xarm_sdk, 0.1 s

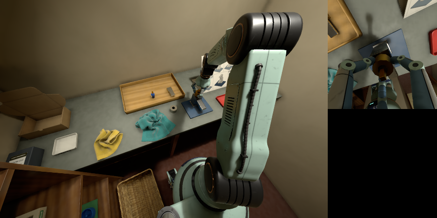R 473 -215 954, 0 0 -100, -79 -61 0, 40, tips 0 -27 146, 25 15 146, -24 13 146. Base. Head -18 56. Camera 38 188 1544, 53 -17 -83, -31 -95 0
arm.set_servo_cartesian([472.9, -215.4, 953.9, -179.9, -0.3, -52.3])
arm.set_gripper_position(237)
arm.move_thumb(0.0, -26.8, 146.0)
arm.move_index(24.9, 14.7, 145.8)
arm.move_middle(-24.3, 13.1, 146.1)
base.move(0.0, 0.0, 0.0)
head.move(-17.9, 56.1)

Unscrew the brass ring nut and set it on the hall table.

arm.set_servo_cartesian([471.7, -216.0, 954.9, -180.2, -0.4, -24.1])
arm.set_gripper_position(149)
arm.move_thumb(0.0, -0.8, 133.2)
arm.move_index(-7.2, -3.6, 126.1)
arm.move_middle(9.6, -5.0, 125.1)
